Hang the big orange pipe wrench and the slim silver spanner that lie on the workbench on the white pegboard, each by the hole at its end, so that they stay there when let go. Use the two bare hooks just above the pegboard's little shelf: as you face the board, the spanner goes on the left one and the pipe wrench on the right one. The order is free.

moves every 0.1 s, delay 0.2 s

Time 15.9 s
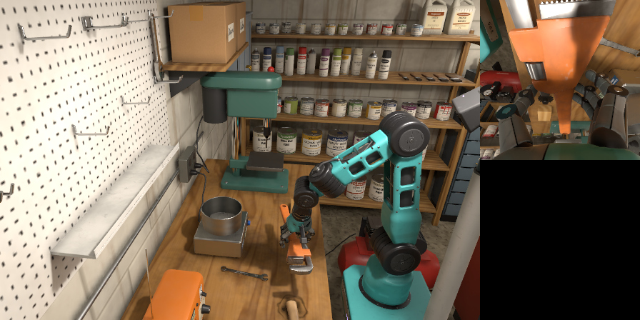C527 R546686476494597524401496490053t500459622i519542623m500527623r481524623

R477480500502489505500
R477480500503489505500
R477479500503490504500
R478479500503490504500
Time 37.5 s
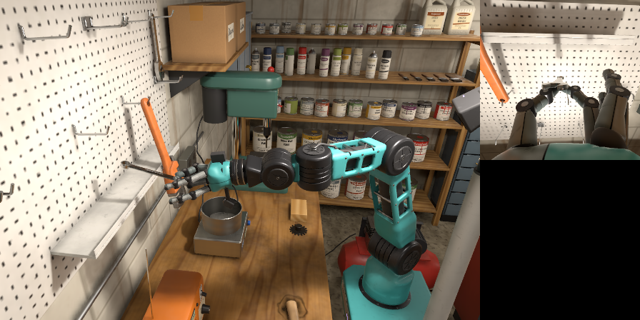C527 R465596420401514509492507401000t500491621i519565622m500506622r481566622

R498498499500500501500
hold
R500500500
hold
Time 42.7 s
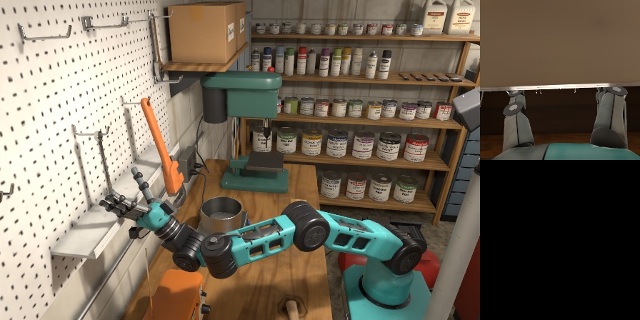C527 R436601415436424508486501401106t500437622i519563623m500561624r481563623

R516505498499500497500
R526505496499500494500
R536502495498500490500
R544499493498500486500
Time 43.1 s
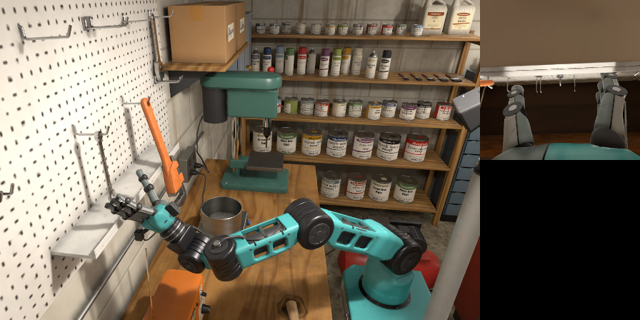C527 R440602414434425508486501401106t500436622i519563623m500562623r481563623

R549497493497501483500
R548497494497501482500
R543497494497500483500
R534497496498500487500
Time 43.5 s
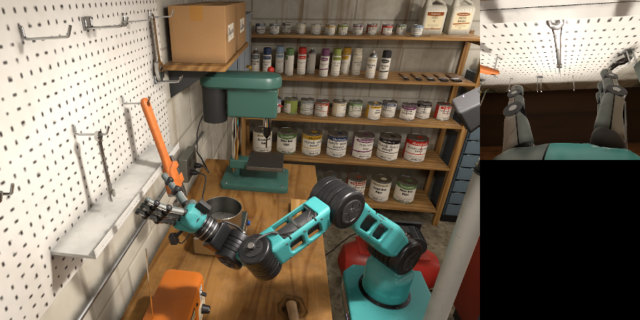C527 R460603411419442510487501401106t500436622i519563623m500562623r481563623

R523498497499501491500
R512500498499501495500
R505500499499500498500
hold
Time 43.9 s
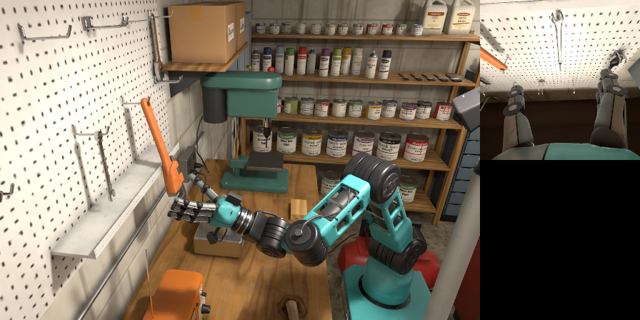C527 R473602410410457512486502401106t500436622i519563623m500562623r481563623

hold
hold
hold
hold
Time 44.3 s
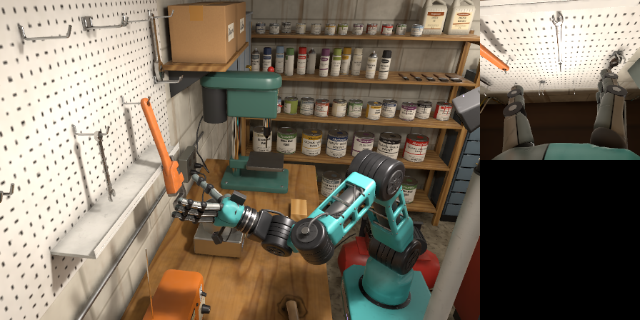C527 R474602410410458512487501401106t500436622i519563623m500562623r481563623

hold
hold
hold
hold
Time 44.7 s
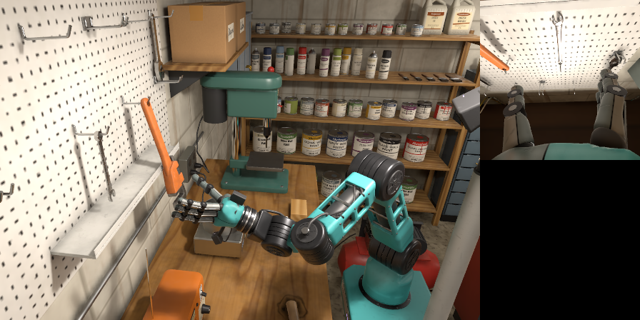C527 R474602410410458512486501401106t500436622i519563623m500562623r481563623

hold
hold
hold
hold
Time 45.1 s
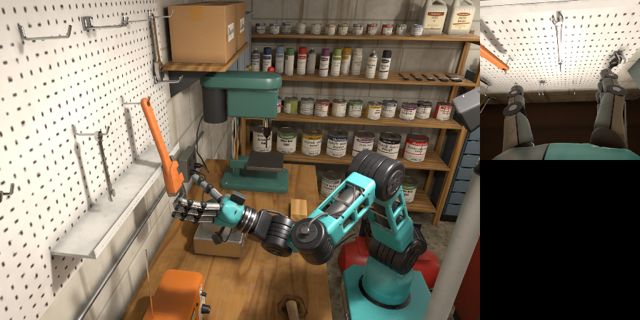C527 R474602410410458512487501401106t500436622i519563623m500562623r481563623

hold
hold
hold
hold
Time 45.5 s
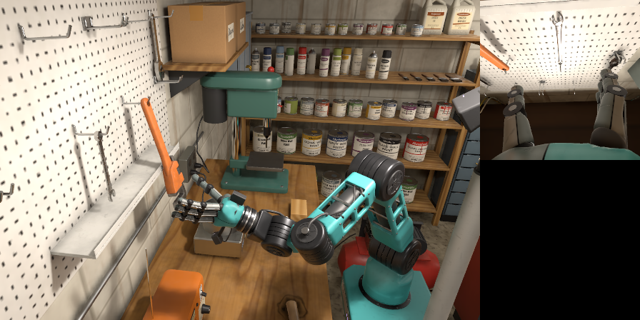C527 R474602410410458512487501401106t500436622i519563623m500562623r481563623

done
